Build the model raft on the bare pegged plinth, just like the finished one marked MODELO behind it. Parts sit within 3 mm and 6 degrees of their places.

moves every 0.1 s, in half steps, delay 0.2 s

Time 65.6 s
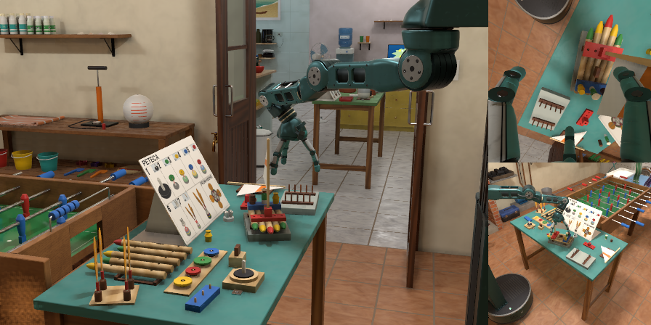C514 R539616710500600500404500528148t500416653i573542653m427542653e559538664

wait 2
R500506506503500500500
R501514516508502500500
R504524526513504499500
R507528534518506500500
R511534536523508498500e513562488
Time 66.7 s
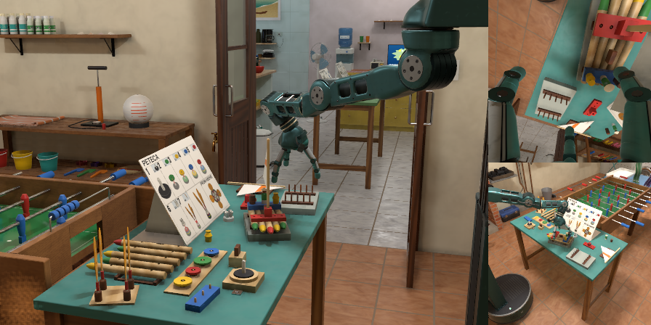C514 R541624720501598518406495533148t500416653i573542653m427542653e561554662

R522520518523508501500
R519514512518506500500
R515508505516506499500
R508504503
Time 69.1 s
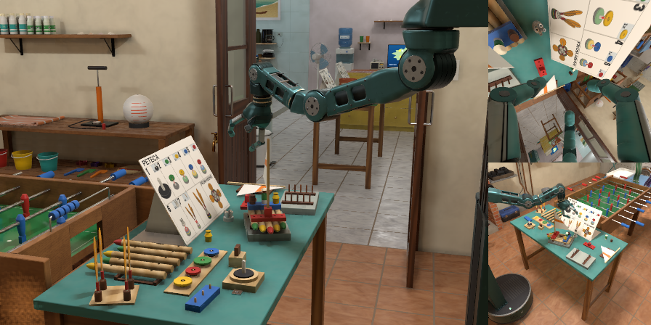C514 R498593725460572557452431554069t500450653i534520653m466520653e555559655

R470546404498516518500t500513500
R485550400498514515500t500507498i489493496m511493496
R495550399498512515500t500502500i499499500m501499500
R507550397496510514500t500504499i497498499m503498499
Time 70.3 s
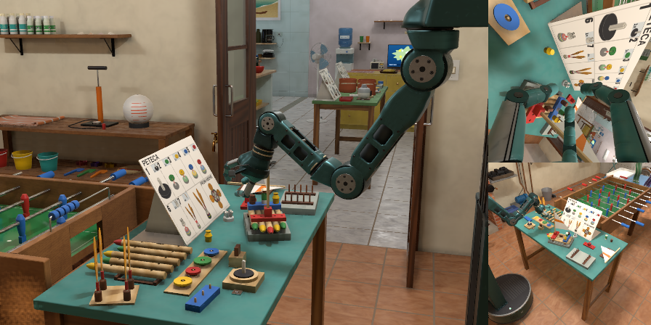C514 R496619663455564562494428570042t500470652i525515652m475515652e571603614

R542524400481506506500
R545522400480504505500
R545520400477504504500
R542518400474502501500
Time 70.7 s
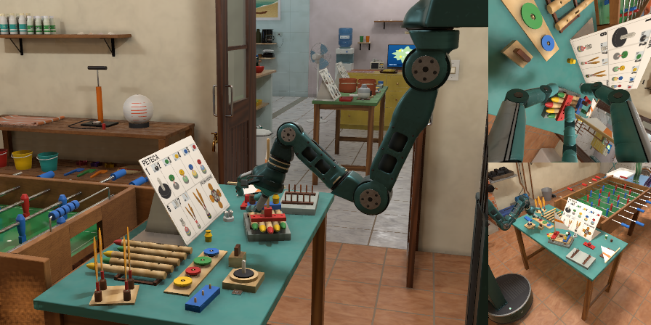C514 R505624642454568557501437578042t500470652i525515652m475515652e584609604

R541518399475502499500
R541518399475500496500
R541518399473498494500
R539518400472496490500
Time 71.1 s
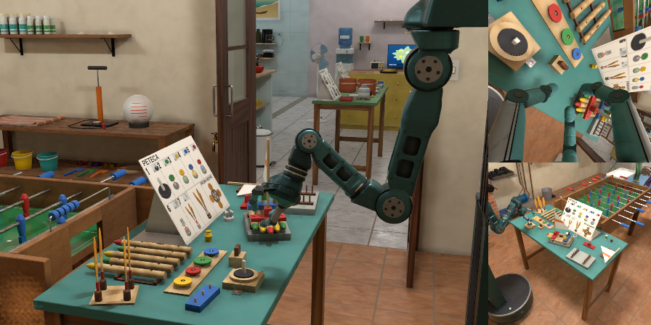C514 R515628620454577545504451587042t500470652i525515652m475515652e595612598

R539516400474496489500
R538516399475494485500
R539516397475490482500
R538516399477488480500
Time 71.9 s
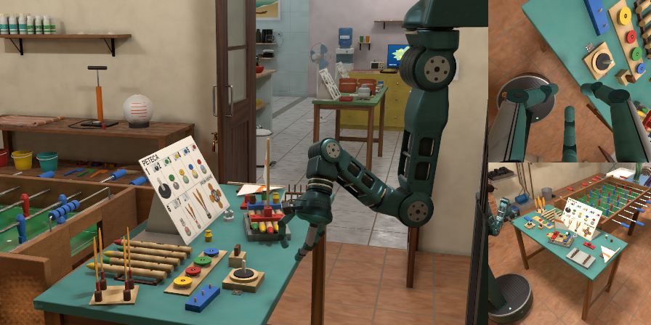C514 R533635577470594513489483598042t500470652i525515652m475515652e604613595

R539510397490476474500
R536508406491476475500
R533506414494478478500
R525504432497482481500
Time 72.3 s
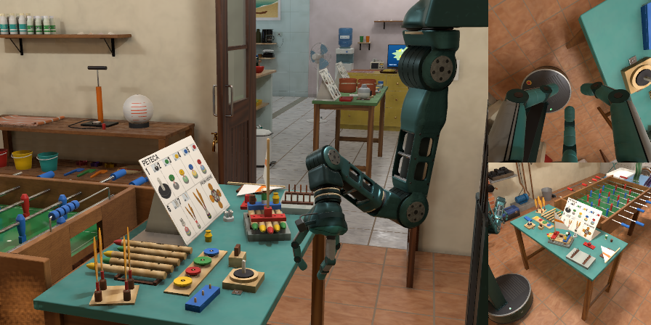C514 R543638556487599502473494596042t500470652i525515652m475515652e599613592

R517502453496488487500
R507500475497494494500
hold
hold
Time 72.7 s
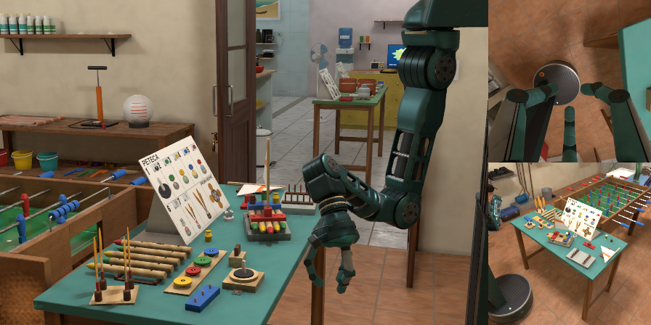C514 R549639541500600499460500592042t500470652i525515652m475515652e593611587

hold
hold
hold
B501500495
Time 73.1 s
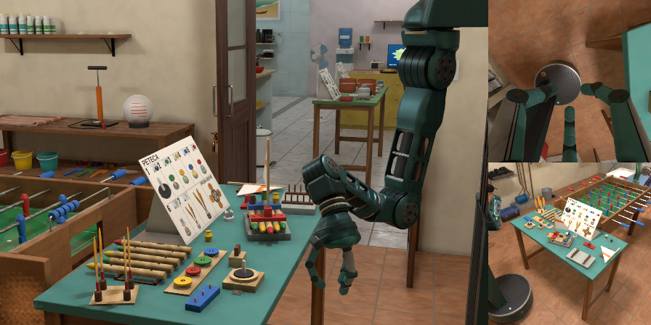C514 R549639540500600499460501591042t500470652i525515652m475515652e593611586

B504500486
B507500475
B510500465
R497500503 B513499455
B516499446
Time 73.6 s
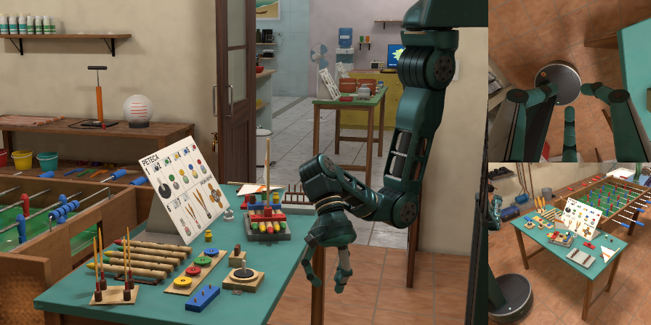C514 R547639543500600499463501593042t500470652i525515652m475515652e591611588

B518499439
R500500503 B520499432
B521499426
B522498421
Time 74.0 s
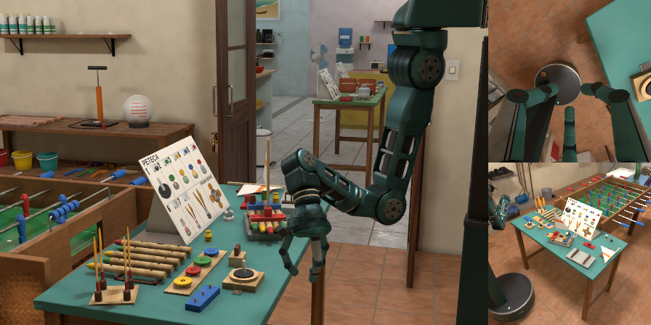C514 R534639558500600499477501597042t500470652i525515652m475515652e586611596

B523498419
B525498417
B525498417
B524498417
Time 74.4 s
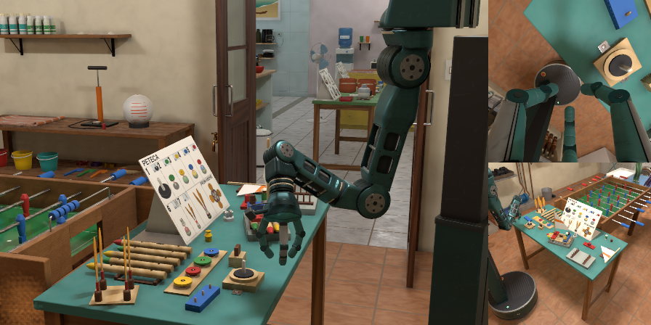C514 R521639584500600499500501600042t500470652i525515652m475515652e580611608

B523498420
B522498423
B521498427
B520498433
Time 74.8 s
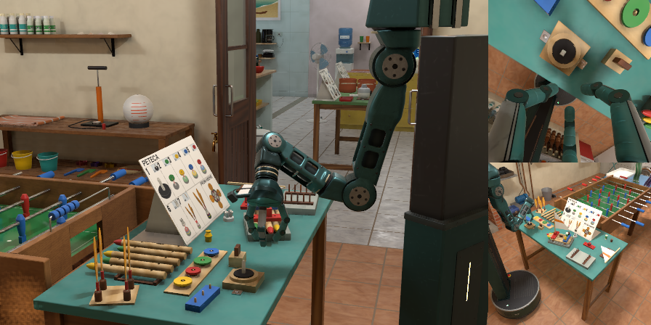C514 R513639613500600499524501597042t500470652i525515652m475515652e576611623

R500500500 B518499441
B515499449
B512499457
B510499465
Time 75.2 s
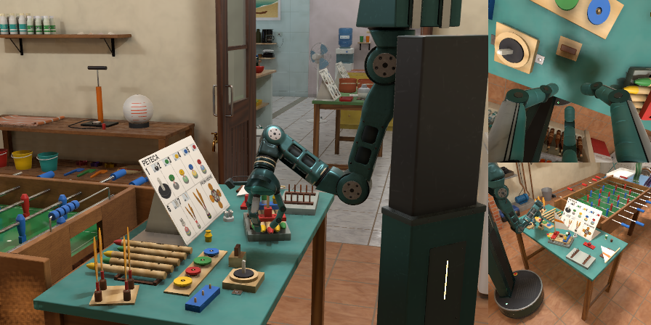C514 R513639636499600499541501591042t500470652i525515652m475515652e576611636

B507499476
R500500497 B504499487
B502500498
B505500510
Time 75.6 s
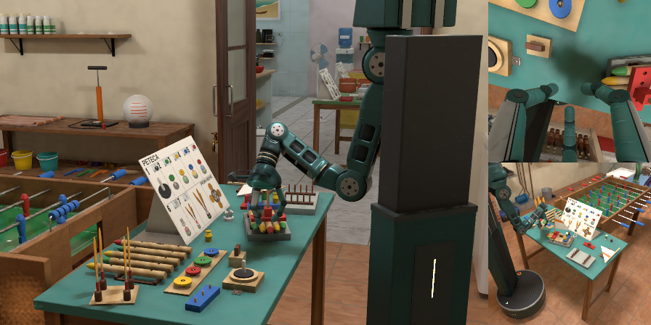C514 R514639652499600499552501586042t500470652i525515652m475515652e577611643

B512500523
R497500500 B519500536
B526501549
R496502504499498499500 B531501561
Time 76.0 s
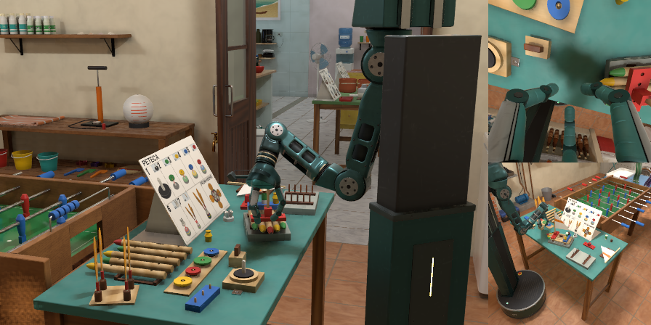C514 R513639652499600499550501587042t500470652i525515652m475515652e576611645

B536502569
R499500499 B539503576
B542503581
B544503582
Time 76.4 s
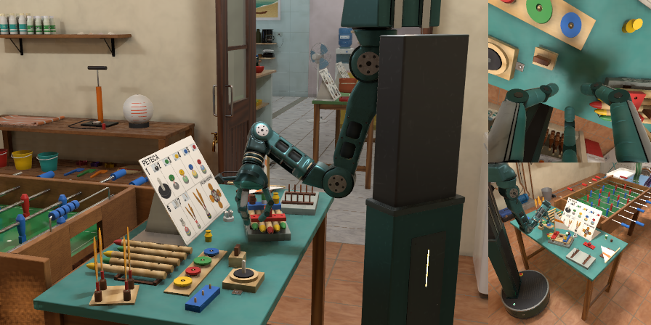C514 R503639650500600499535501594042t500470652i525515652m475515652e566611652

B544503582
B543504581
B540503577
B537503569
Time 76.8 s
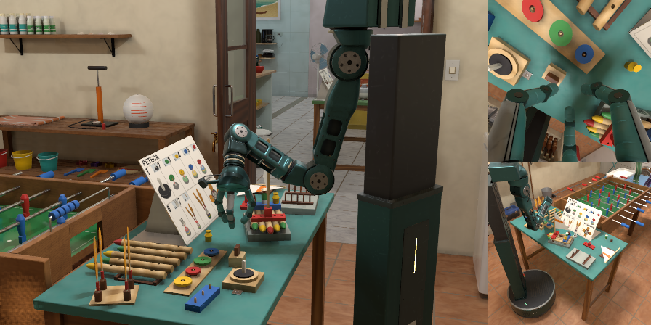C514 R492639644500600499516501599042t500470652i525515652m475515652e552611660

B532503560
B527502550
B521502537
B514501524
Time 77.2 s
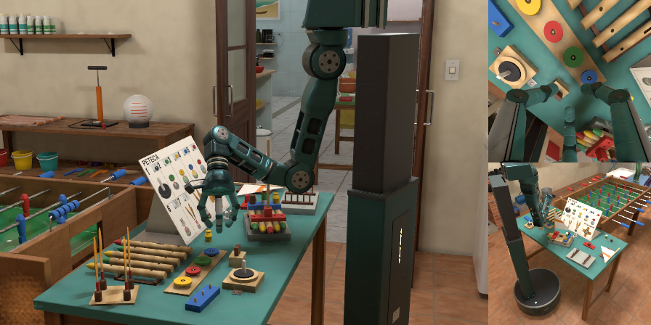C514 R481639635501600499492501600042t500470652i525515652m475515652e538611663

R501498501 B507501512
B500501509
B493501521
B487500540
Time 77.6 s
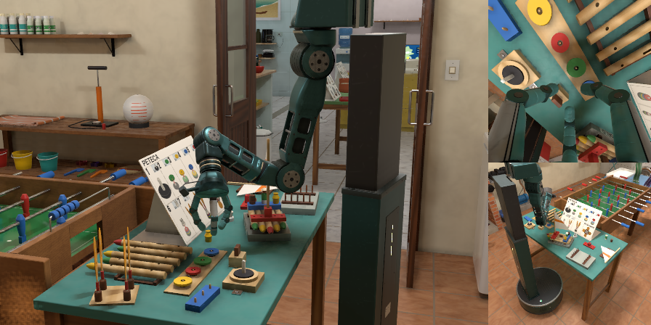C514 R478639631501600499484501599042t500470652i525515652m475515652e532611664

R503500497 B482500556
B480500564
R503500497 B481500563
B484500556
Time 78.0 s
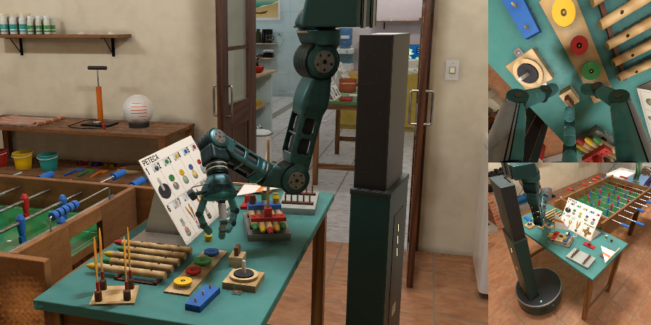C514 R485639621501600499475501597042t500470652i525515652m475515652e535611659

B488500540
B494501520
hold
R496502504
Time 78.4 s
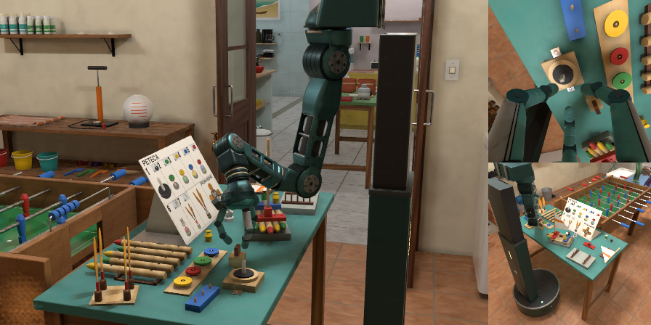C514 R498639605501600499460501592042t500470652i525515652m475515652e542611651

hold
R500500500
hold
hold
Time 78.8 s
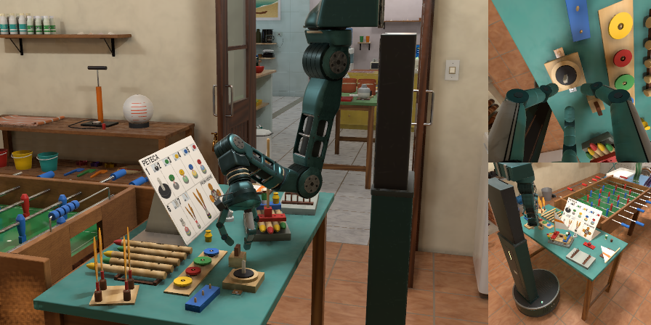C514 R498639605501600499459501591042t500470652i525515652m475515652e542611650

hold
hold
R487502512500504500500 B500500500
R473506524500510500500
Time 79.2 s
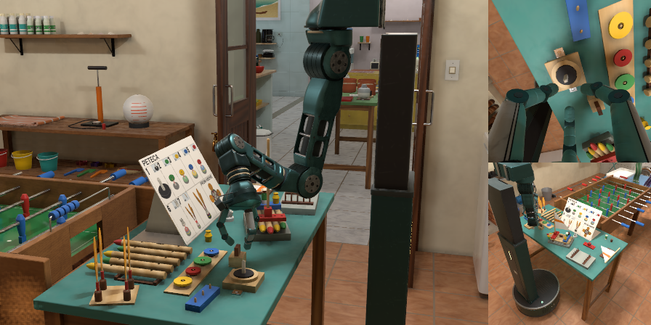C514 R499639605501600499460501591042t500470652i525515652m475515652e542611650

R454508539500516500500
R442510549500520500500
R430512560500522500500
R424514565500524500500
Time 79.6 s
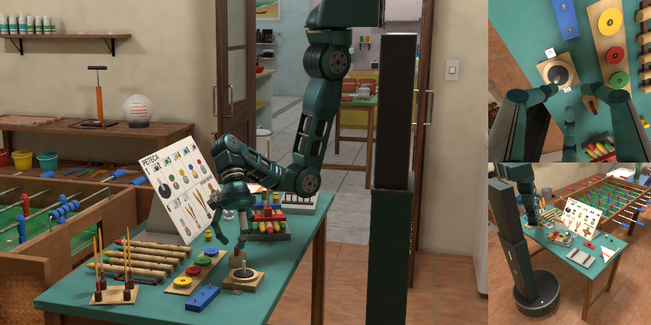C514 R493640609501600499465501594042t500470652i525515652m475515652e540611651

R423514567501526501500
R421514568501526501500
R423514567501526501500
R421514568501526501500
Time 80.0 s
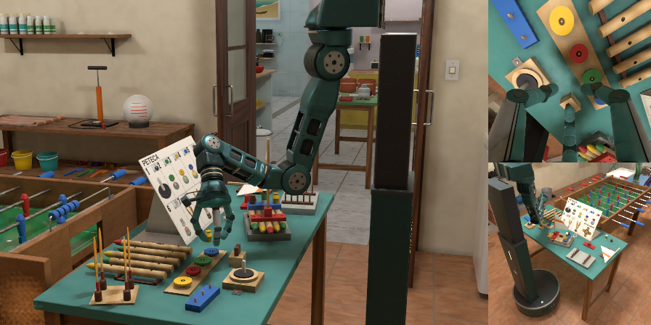C514 R478643622501600498482502598042t500470652i525515652m475515652e534610654

R420514567501528501500
R421514568501528501500
R423514567501526501500
R424512565500524503500
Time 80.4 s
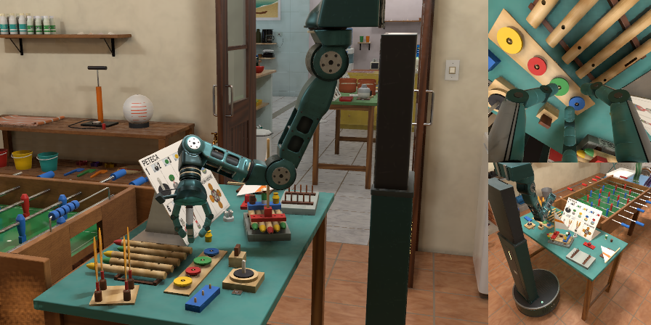C514 R461646635501600498502502600042t500470652i525515652m475515652e524606658

R430512560500524503500
R438510553501522501500
R451508541501516501500
R466504528501510501500
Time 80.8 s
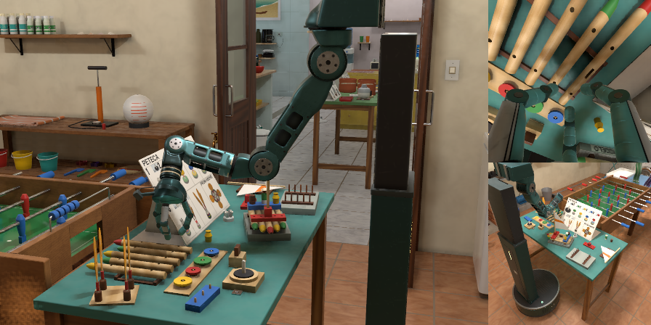C514 R447649647500600498518502598042t500470652i525515652m475515652e513601663

R484504515501506501500
hold
hold
hold
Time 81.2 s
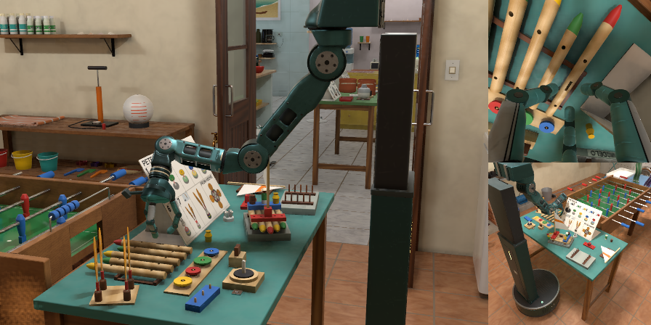C514 R437650655500600499529501596042t500470652i525515652m475515652e507596665

hold
hold
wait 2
R501514501
R504532502
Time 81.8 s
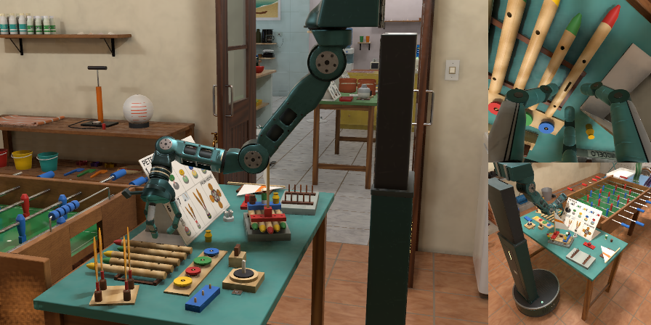C514 R437650655500600499529501596042t500470652i525515652m475515652e508597665

R506540503500502500500
R503538503
R501534501
R501526501
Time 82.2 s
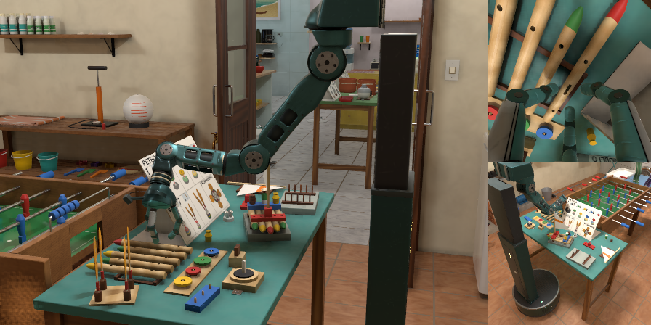C514 R438656656500600499529501596042t500470652i525515652m475515652e508597665

R500514500
R500504500
hold
R500500500501500499500
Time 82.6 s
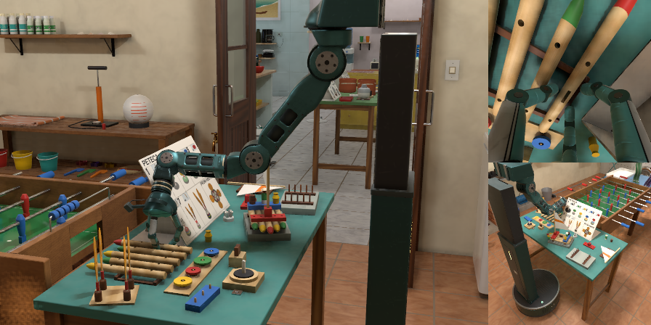C514 R438661656500600499530501596042t500470652i525515652m475515652e509597665

hold
hold
hold
hold
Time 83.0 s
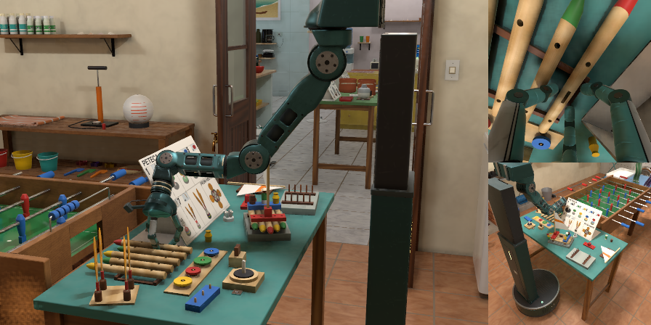C514 R438661656500600500530500596042t500470652i525515652m475515652e508597665

hold
Rt500504500i496498500m504498500
hold
Rt500504500
Rt500504500i496498500m504498500
Rt500504500i496498500m504498500
Rt500504500
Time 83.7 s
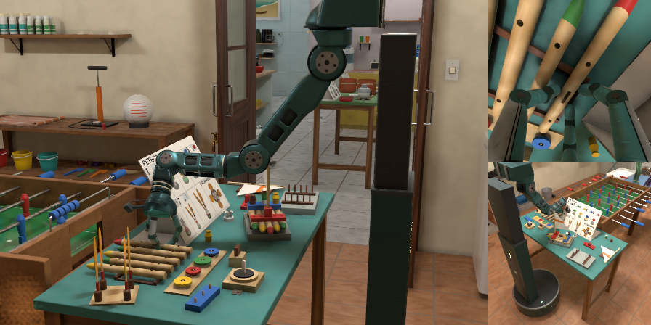C514 R438661656500600500530500596034t500474652i522513652m478513652e508597665

Rt500499500i496498500m504498500
Rt500499500i501500500m504498500
Rm505497500
Rt500501500i499500500m501500500
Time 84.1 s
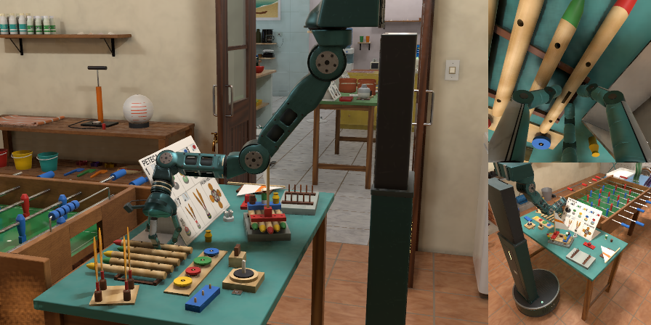C514 R438661656500600500530500596029t500476653i519511653m480511653e508597665

Rt500506498i493496498m505497498
Rt500511496i488493495m509495495
Rt500513494i486492493m513492492
Ri490494495m511493494
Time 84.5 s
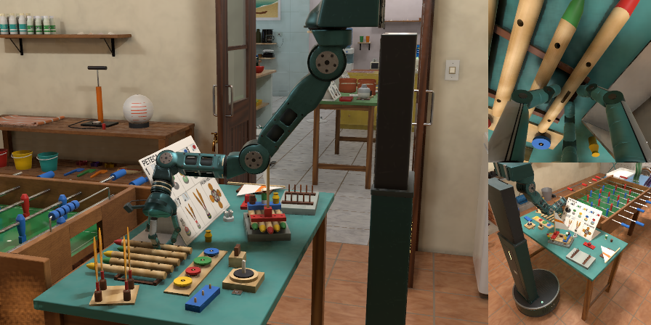C514 R438661656500600500530500596027t500475653i518511652m483510653e508597665

Rt500512495i492495496
hold
hold
R500480500
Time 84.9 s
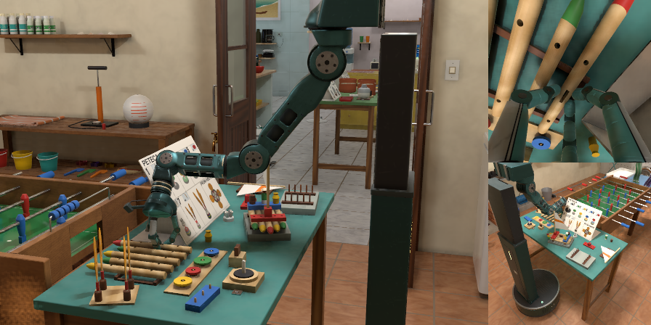C514 R438661656500600500530500596018t500474653i511507650m489507650e508597665

R500460500
R500446500
R500446500
R500464500
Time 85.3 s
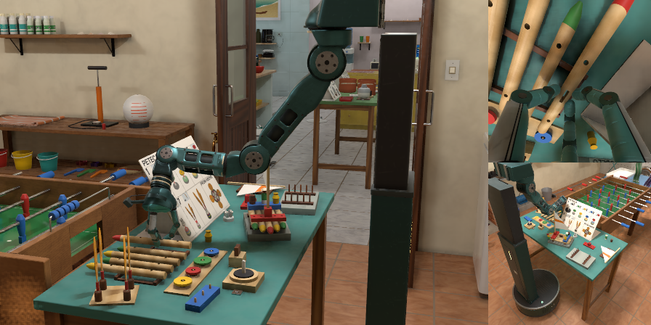C514 R438657656500600500530500596018t500474653i511507650m489507650e509597665

hold
hold
hold
R497480500494498503500
R496456498487494506500
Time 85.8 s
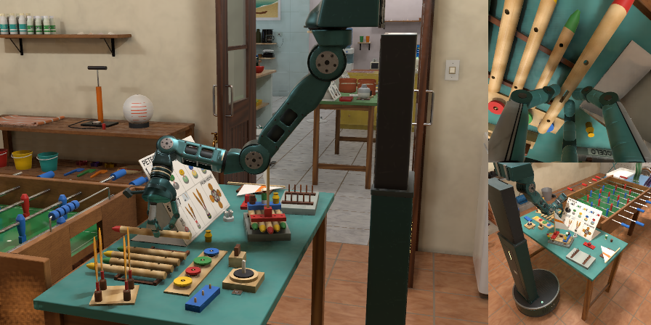C514 R438650656500600500530500596018t500474653i511507650m489507650e508597665

R494428500481492509500
R493410501477490510500
R494394505474488510500
R494388508474488510500
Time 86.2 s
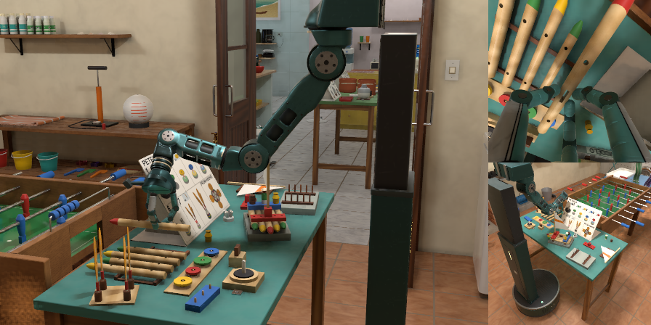C514 R437642655497600492526509596018t500474653i511507650m489507650e508597667

R493388517477490507500
R492390526479494503500
R489392539480500496500
R488396549481508490500i494495496m506495496
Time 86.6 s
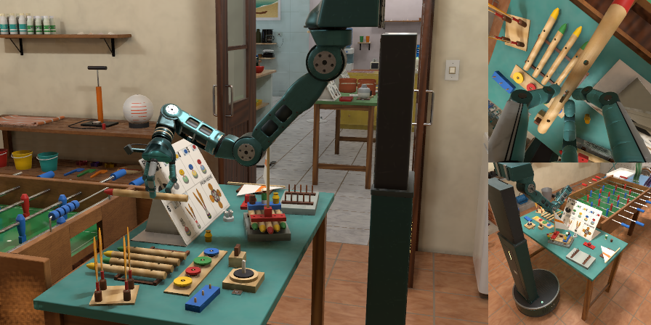C514 R435619657491596474517528595018t500474653i511507650m489507650e503592673

R490404563482516486500i494495496m506495496
R493416576484524485500i494495497m506495496
R502432589485528486500i494495497m506495497
R513444598488530489500i495495497m506495497
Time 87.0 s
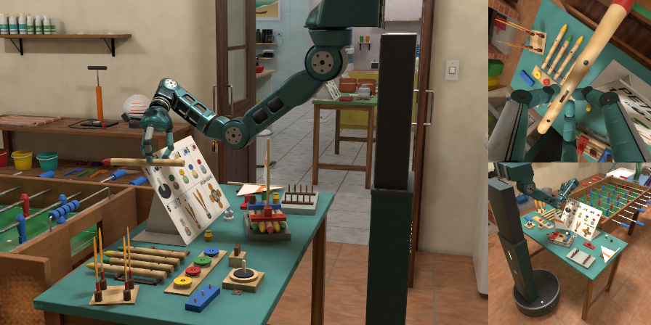C514 R433597666494592461524539589018t500474653i511507649m489507650e495581683

R527458605490528495500i495495497m506495497
R538470605492528500500i495495496m506495496
R547480603496526504500i495495496m506494496
R556488601497524506500i495495496m506494496
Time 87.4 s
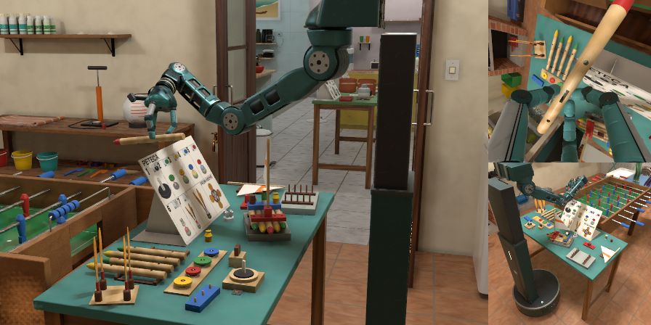C514 R435585686492588454544544578018t500474653i511507650m489507650e496574697

R563496597501524507500i495495497m506495496
R570504593502524509500i495495497m506494496
R575510589505524509500i495495497m505494496
R578514583505524509500i495495497m505494497
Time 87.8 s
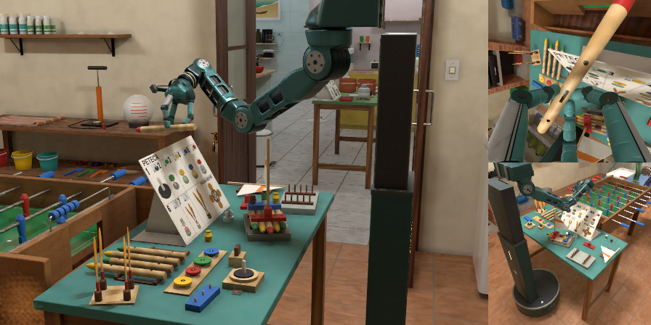C514 R445582708480587454556548567018t500474653i511507649m489506650e507576708

R581520578507526507500
R585526574508526506500
R587532567512526505500
R590538561514528504500
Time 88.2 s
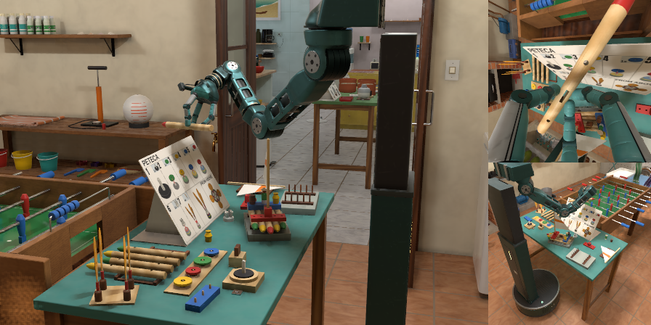C514 R461584726467586462564550558018t500474653i511507649m489507650e521582714

R591544556513530502500i493496496m507496496
R589550551514530501500
R588556547514530498500
R587560543514532495500
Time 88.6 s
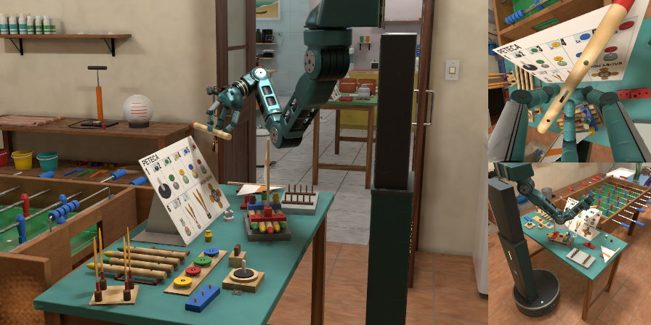C514 R479592740457588478573548548018t500474653i511507649m489507650e536590713

R586562538515532492500
R584566537512532489500
R585568534509530486500
R585568531508528485500
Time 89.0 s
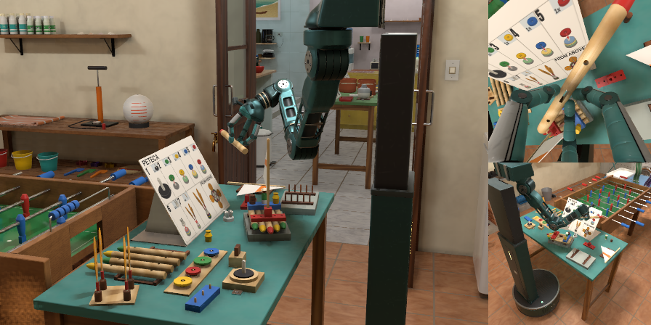C514 R497605751456590497584542535018t500474653i511507649m489506650e548599706

R586568527507528483500
R588568526504528483500
R587568524500526482500
R588568526497526481500
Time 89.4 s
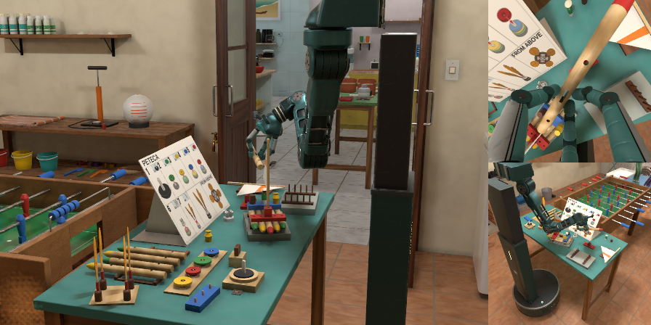C514 R515619758466593510593532518018t500474653i511507649m489506650e555604698

R588566523492524483500
R590564522488524484500
R587558522485522486500
R578550518485520489500
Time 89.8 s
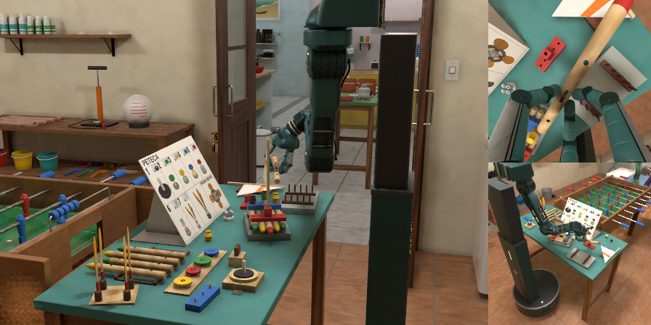C514 R534634764480597513598520500018t500474653i511507649m489506650e560605695

R562538515486516494500
R545526511490512495500
R522512504494508497500
hold
